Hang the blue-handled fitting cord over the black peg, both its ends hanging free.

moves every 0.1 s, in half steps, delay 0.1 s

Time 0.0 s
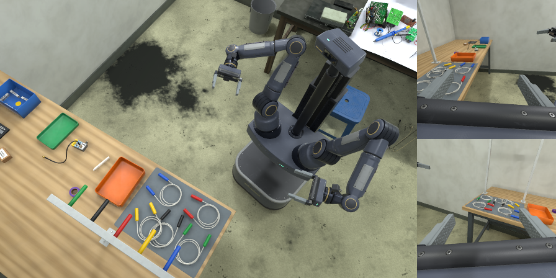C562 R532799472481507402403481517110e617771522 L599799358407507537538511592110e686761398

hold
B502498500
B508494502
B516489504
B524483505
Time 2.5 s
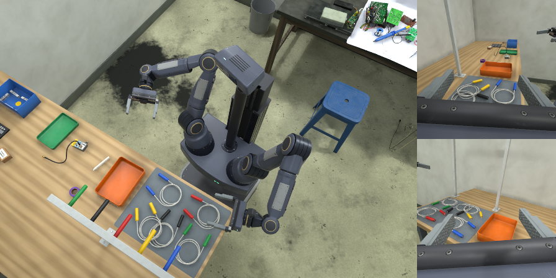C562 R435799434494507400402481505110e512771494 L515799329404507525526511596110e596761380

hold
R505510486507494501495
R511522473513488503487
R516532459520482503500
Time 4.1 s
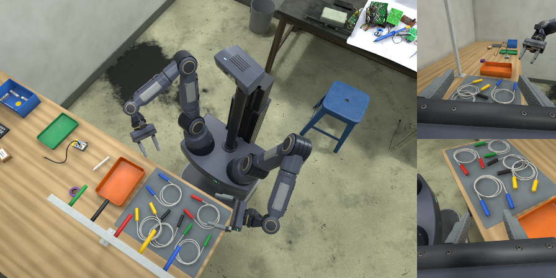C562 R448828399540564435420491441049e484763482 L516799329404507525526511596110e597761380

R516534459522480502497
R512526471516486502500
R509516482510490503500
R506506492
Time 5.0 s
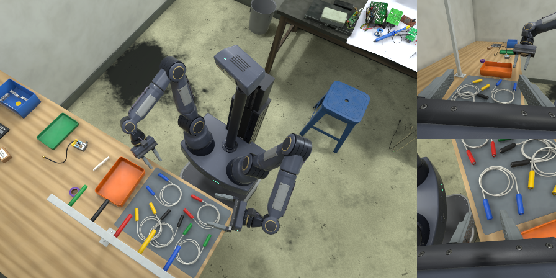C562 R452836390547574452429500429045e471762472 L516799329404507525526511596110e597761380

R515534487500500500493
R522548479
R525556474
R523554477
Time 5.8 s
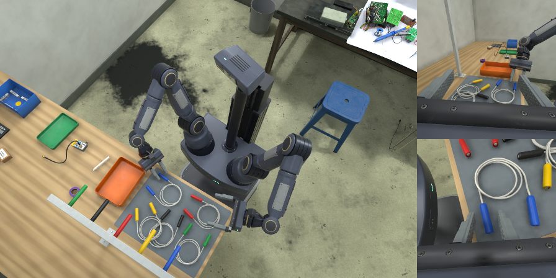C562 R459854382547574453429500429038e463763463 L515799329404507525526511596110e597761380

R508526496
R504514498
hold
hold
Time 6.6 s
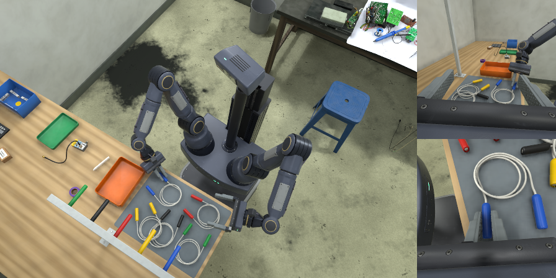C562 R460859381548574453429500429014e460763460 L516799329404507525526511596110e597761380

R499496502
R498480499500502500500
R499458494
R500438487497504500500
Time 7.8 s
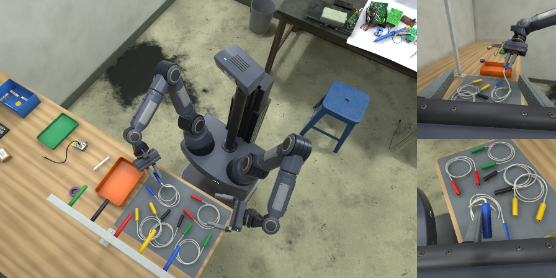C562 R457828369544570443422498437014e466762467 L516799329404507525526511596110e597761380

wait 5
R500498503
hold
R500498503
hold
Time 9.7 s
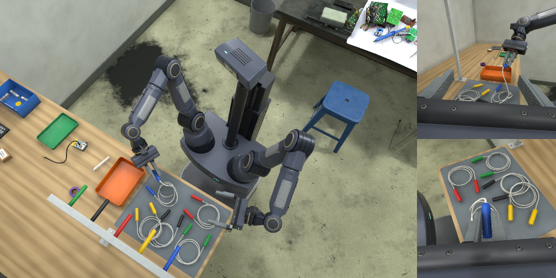C562 R456817368543570443422497438014e466753467 L516789329404507525526511596110e597752380

R502458501e500460500 L500456503e500460500
R502460501e500460500 L502458501e500460500
R502462501e500460500 L502462501e500460497
R503460502e500460500 L502462501e500460497
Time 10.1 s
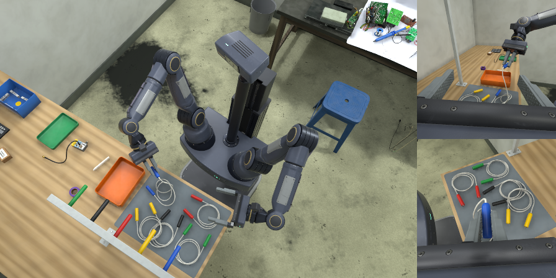C562 R456807368543570443422497438014e467744468 L516779329404507525526511596110e597743381

R502458501e500458500 L502458501e500458500
R500460503e500460500 L500460503e500460500
R500458503e500460500 L500456503e500460500
R502458501e500460500 L502458501e500460500
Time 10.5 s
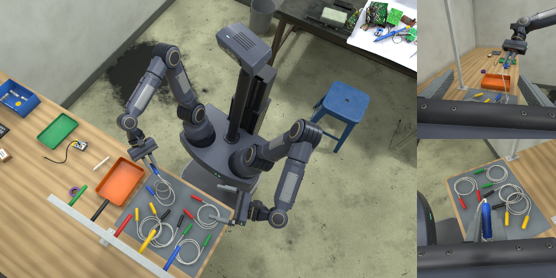C562 R456798368543570443422497438014e467735468 L516771329404507525526511596110e597734381

R502458501e500458500 L502458501e500458500
R500458503e500460500 L500458503e500460500
R500458503e500460500 L500458503e500460500
R502458501e500460500 L502460501e500460500
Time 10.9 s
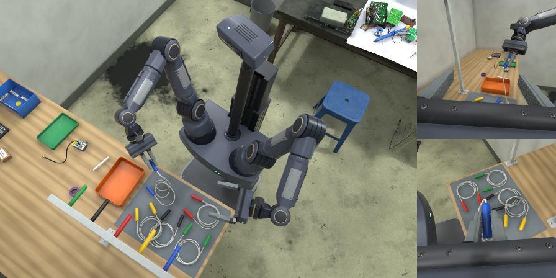C562 R456789368543570443422498438014e467726468 L515762329404507525526511596110e597725381

R502462501e498460499 L502462501e500460497
R502458501e500458500 L502456501e500458500
R500460503e500458500 L500458503e500458500
R502456501e500458500 L500456503e500458500
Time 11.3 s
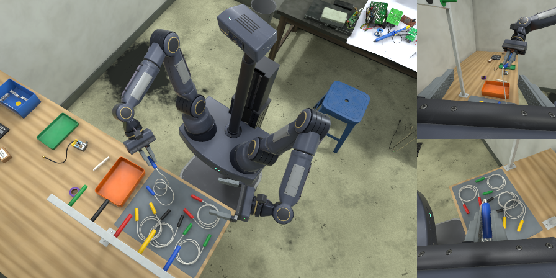C562 R456780368543570443422498438014e467717468 L516753329404507525526511596110e597717381

R500456503e500460500 L500458503e500458500
R502456501e500460500 L502456501e500460500
R500456503e500460500 L502456501e500460500
R500460503e500460500 L500460503e500460500
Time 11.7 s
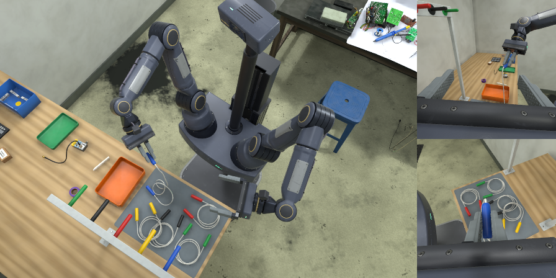C562 R456771368543570443422497438014e467708468 L515744329404507525526511596110e597707381

R502462501e498460499 L502462501e500460500
R502462501e498460499 L502462501e500460500
R500458503e500460500 L502458501e500460500
R502458501e500460500 L502458504e500460500
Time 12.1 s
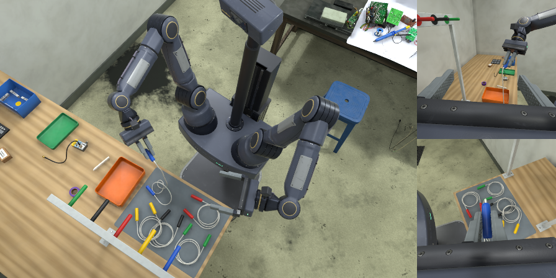C562 R456763368543570443422497438014e467699468 L515735328404507525526511596110e597699381

R502456501e500458500 L502456504e502458501
R500460503e498458499 L500462503e501458498
R500464503e498456499 L502466501e498456496
R502476501e498464496 L502474501e498464496
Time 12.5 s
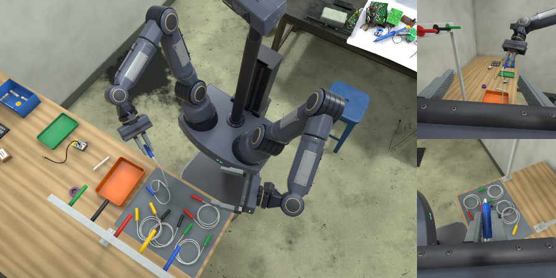C562 R456754368543570443422497438014e467690468 L515726329404507525526511596110e597690381

R502484501e500478497 L502482501e500480497
R502490501 L500490503e500492500
hold
R500496503
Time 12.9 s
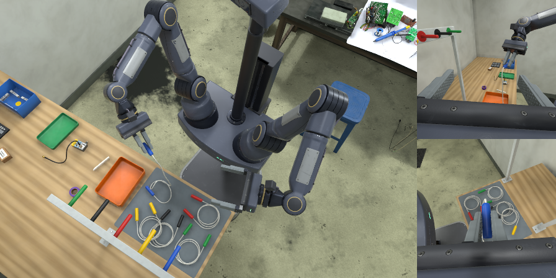C562 R456750368543570443422498438014e466685467 L515723328404507525526511596110e596684380

hold
hold
hold
hold
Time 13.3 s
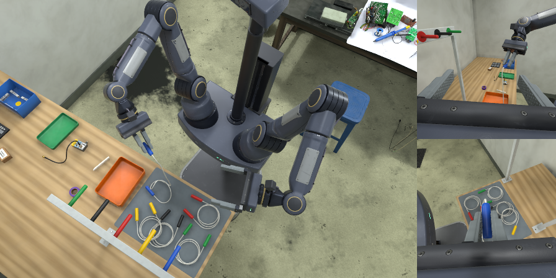C562 R456750368543570443422497438014e466685467 L515723329404507525526511596110e596685380

hold
hold
hold
hold
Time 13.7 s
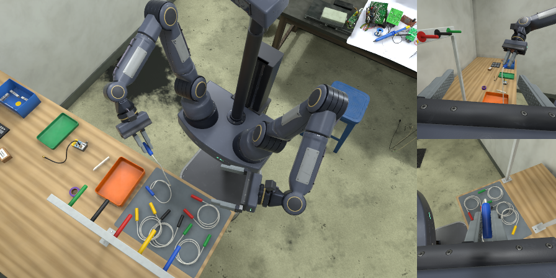C562 R456750368543570443422497438014e466685467 L515723329404507525526511596110e596685380

hold
R500472500494502501500
R500444497488506503500
R502418494482508506500
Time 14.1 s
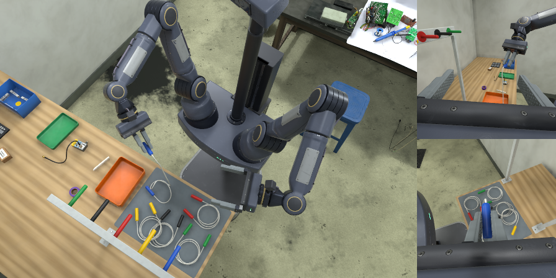C562 R456748368543569441421496439014e467685468 L515723328404507525526511596110e596685380

R503404492479508507500
R501394493477510507500
R499388492475512506500
R501386493474510508500
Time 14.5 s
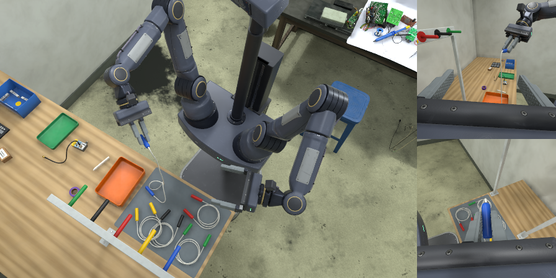C562 R456728366535561429418484445014e472686476 L516723329404507525526511596110e596685380

R501386493474510508500
R499388492472512506500
R499388492469512507500
R499386492468512508500
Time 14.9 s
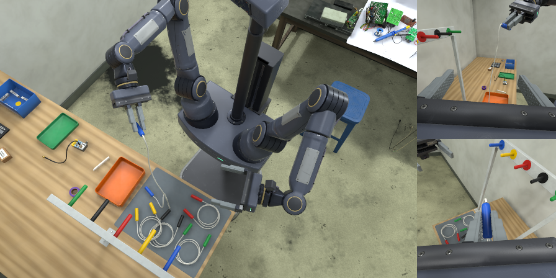C562 R456704364525548416415470457014e476687482 L516723329404507525526511596110e596685380

R499384492468512508500
R499386492467512510500
R499388492467512510500
R498390493467512510500
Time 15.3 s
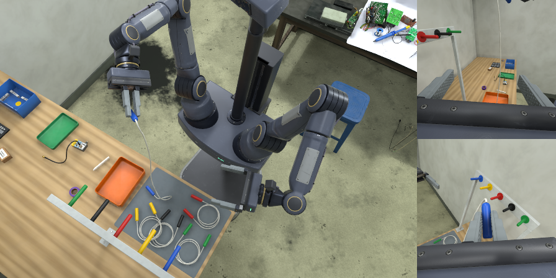C562 R455679362515528405415455473014e478688484 L516723329404507525526511596110e596685380

R498392493465512509500
R497394490465512509500
R497392490467514507500
R497394490467514507500
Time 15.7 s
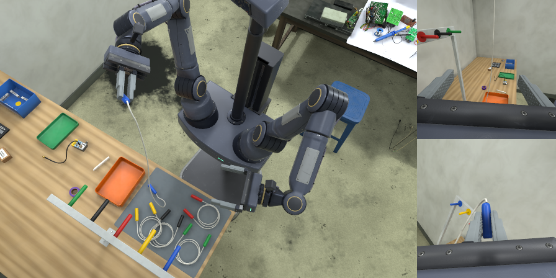C562 R455656359505505400417445493014e477687483 L516723329404507525526511596110e596685380

R498398493467512507500
R499398492467512507500
R499400492467514507500
R499406492468512505500
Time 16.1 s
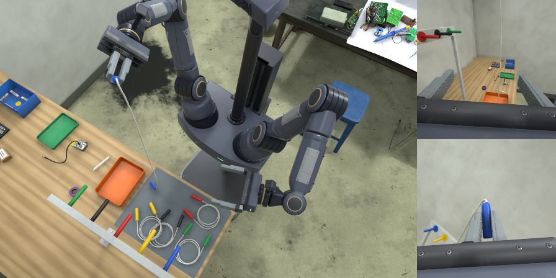C562 R454633357496481402420442515014e474686478 L516723329404507525526511596110e597685380

R498420493471510505500
R498438496478508503500
R500456500485506503500
R503476502
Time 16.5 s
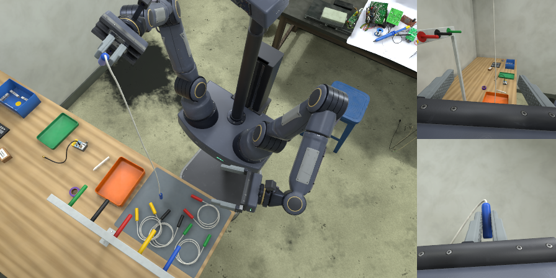C562 R453616355489461409424444533014e469685471 L516723329404507525526511596110e596685380

R503492502497500500500
hold
hold
hold
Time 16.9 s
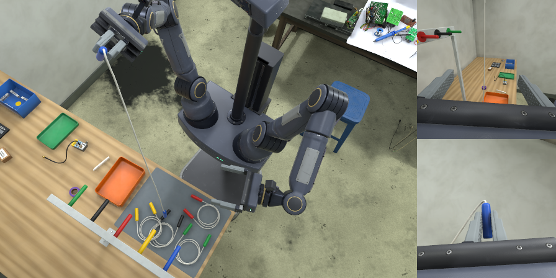C562 R454613355488458410425444536014e468685469 L516723329404507525526511596110e597685380

hold
hold
hold
hold
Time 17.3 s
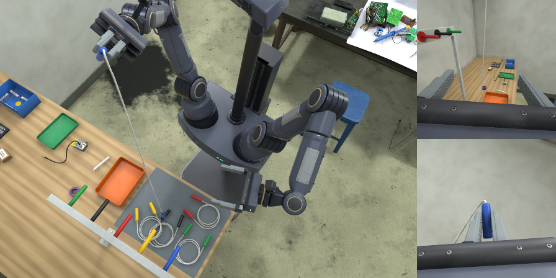C562 R453613355488458410425444536014e468685469 L516723329404507525526511596110e596685380

hold
hold
hold
hold
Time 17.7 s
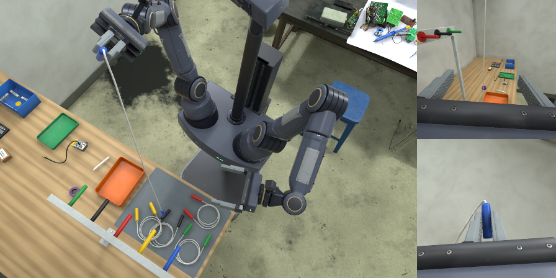C562 R453613355488458410425444536014e468685469 L516723329404507525526511596110e596685380

hold
hold
hold
hold
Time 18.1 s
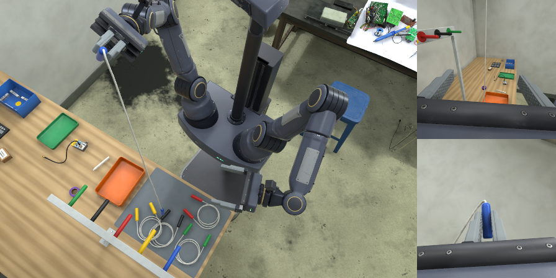C562 R453613355488458410425444536014e468685469 L516723329404507525526511596110e596685380

hold
hold
hold
hold
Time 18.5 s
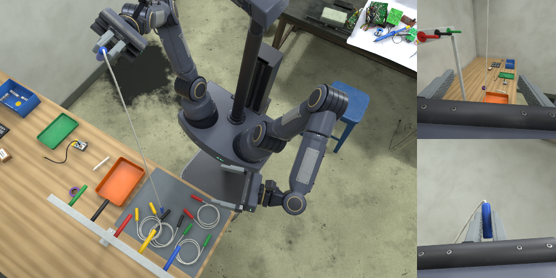C562 R453613355488458410425444536014e468685469 L516723329404507525526511596110e596685380

hold
hold
hold
hold
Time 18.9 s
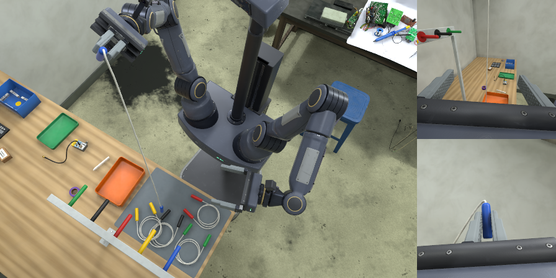C562 R453613355488458410425444536014e468685469 L516723329404507525526511596110e596685380

hold
hold
hold
hold
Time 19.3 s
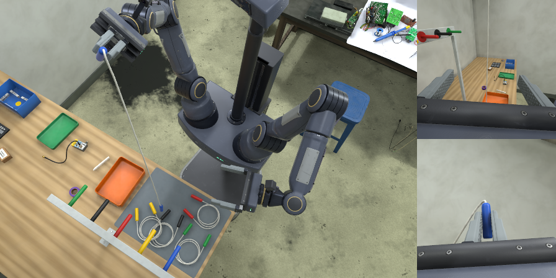C562 R453613355488458410425444536014e468685469 L516723329404507525526511596110e596685380

hold
R496500476
R489500449500502500500
R485502422
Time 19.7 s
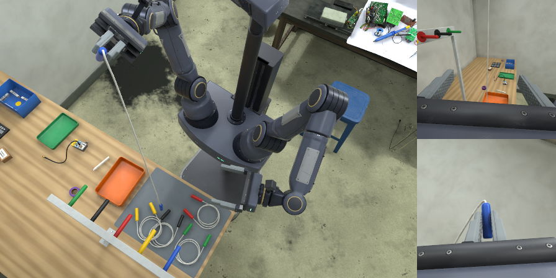C562 R453613353488458410425444536014e466685467 L516723329404507525526511596110e596685380

R484502409
R483502401500502500500e472512392
R483504398500504500500e480518386
R481510397500504500500
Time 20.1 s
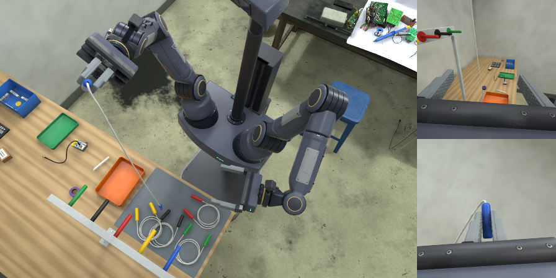C562 R449614334487459410425444536014e459687448 L515723328404507525526511596110e596685380

R484520404503504500500
R490552431514504498500
R499584466525506494500
R504602498531508493500
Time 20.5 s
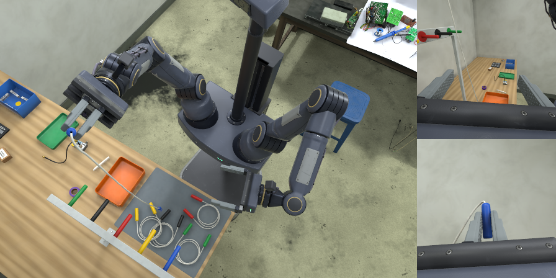C562 R445620313484463408426443536014e458691428 L516723328404507525526511596110e597684380

R509610515533506493500
R509614517536506493500
R508616516536506493500e517486546
R504616511536506493500e523488533
